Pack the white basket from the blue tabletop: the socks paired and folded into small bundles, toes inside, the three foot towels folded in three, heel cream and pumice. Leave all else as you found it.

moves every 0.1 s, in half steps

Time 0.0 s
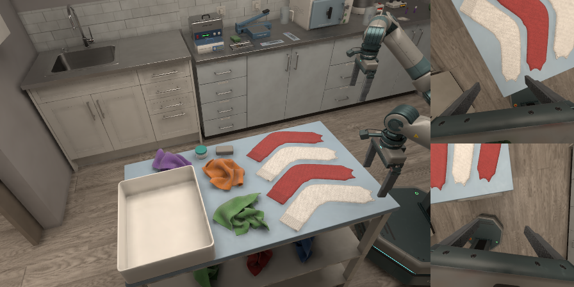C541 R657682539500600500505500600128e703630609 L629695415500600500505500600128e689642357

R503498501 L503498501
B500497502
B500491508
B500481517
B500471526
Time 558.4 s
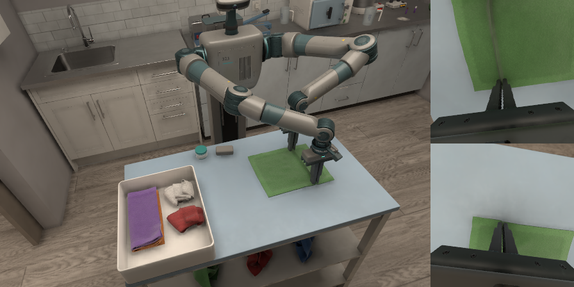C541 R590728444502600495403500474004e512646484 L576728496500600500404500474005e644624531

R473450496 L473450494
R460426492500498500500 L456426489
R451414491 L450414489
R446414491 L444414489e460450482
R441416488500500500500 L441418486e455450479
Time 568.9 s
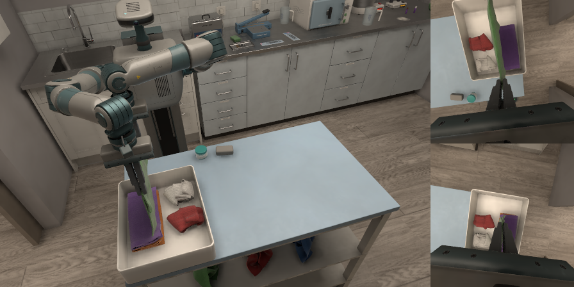C541 R436659382503599488404500473004e371607447 L422659434500600500403500474005e490592486

R492532501 L489534499
R487534500 L487534500
R480536498 L482536497
R473540494 L473540496
R466542492 L466542492
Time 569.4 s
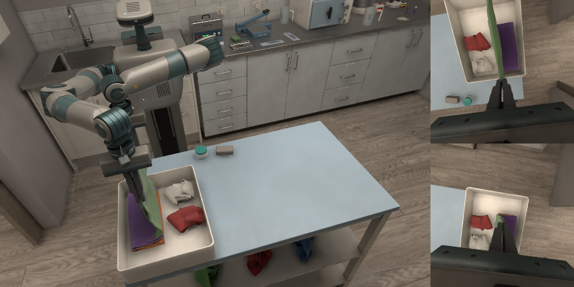C541 R432667381503599488404500473004e366611444 L418667433500600500403500474005e487595484

R457544491 L457544491
R453544491 L453546491
R448546490 L448546488
R446546489 L446546489e444534479
R445546487 L445546487e443534481
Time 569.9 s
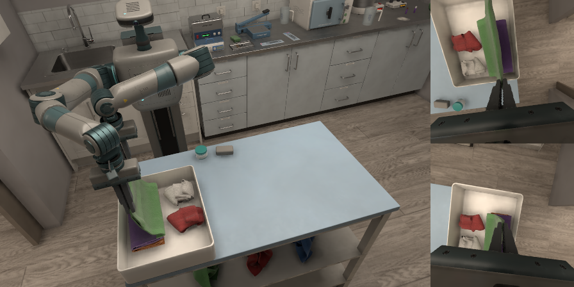C541 R422676378504599488404500473004e356616442 L408676430500600500403500474005e479602479

R445546487 L446546489e441534482
R448544490 L448546488
R453542491 L452544489
R457540491 L459540491
R464540493 L464538493
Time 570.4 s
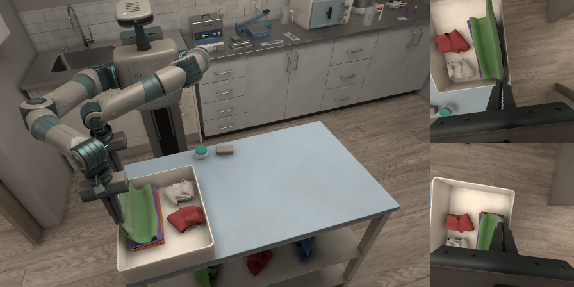C541 R411686376504599488404500473004e346621441 L397686427500600500403500474005e468608476

R473536494 L473536496
R482534497 L480534498
R490530501498502507500 L492530501497500505500
R497526503496502512500 L498528501496500512500
R503522503494504519500 L505524503494500519500
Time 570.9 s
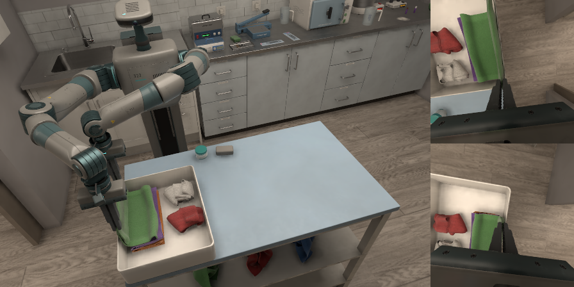C541 R408693375500599487404496474004e344624441 L394693427497600499403497474005e466613475

R508518504493504523500 L508520504494500525500e566516497
R508512504494502519500 L506512504494500521500e554512499
R504504505496502512500
hold
R497498503
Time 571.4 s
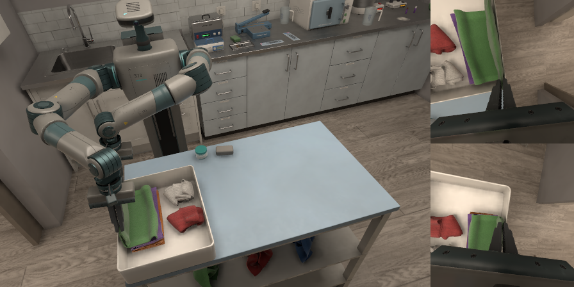C541 R409695375490598484404486476004e350624440 L395695427486599496404486474005e475614474

hold
L503498503
hold
hold
R503496503
hold
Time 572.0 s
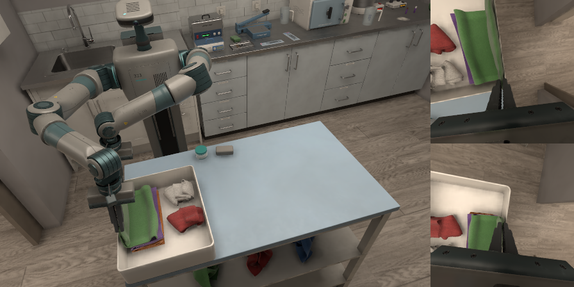C541 R409695375490598484404486476004e350624440 L395695427486599496404486474005e475614474

R503496501
R503496501501500502500
hold
hold
R501498504
R501492504499500498500 L501490504499500498500
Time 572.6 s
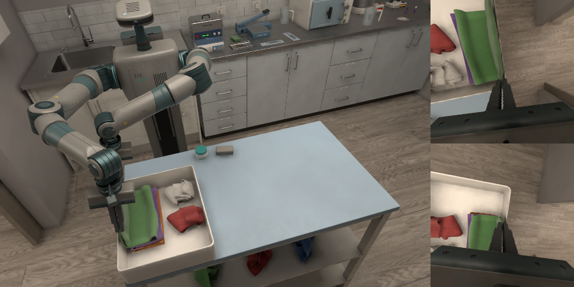C541 R409695375490598485404486476004e351624440 L395695427486599496404486474005e475614474

R499480504501500496500 L501478504501500496500
R499466503502500493500 L501466502502500493500
R499458503502498493500 L499460503503500491500
R499458504501498491500 L499458503503500491500
R499458504501498491500e496484501 L501458504503500491500
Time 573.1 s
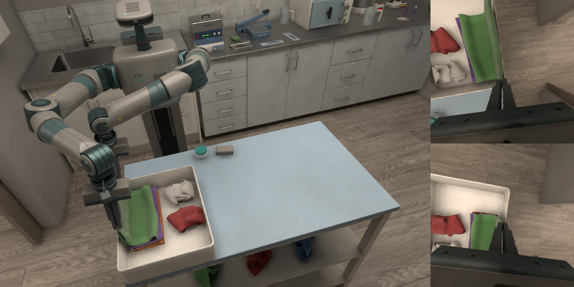C541 R409690375494599486404491475004e348622441 L395690427491600498404491474005e471611475

R499458504501500491500e493482504 L501458504501500491500
R499456503503500491500 L501458504501500491500
R499458504503500491500 L501458504503500491500
R499458503503498491500 L501458502503500491500
R501464502502498493500 L501464502501500491500
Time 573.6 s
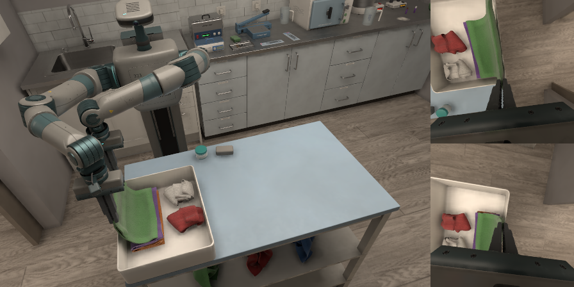C541 R409682375501599488403498474004e346618442 L394682427498600500403498474005e465607477

hold
hold
R504496505
hold
R501498504499500498500
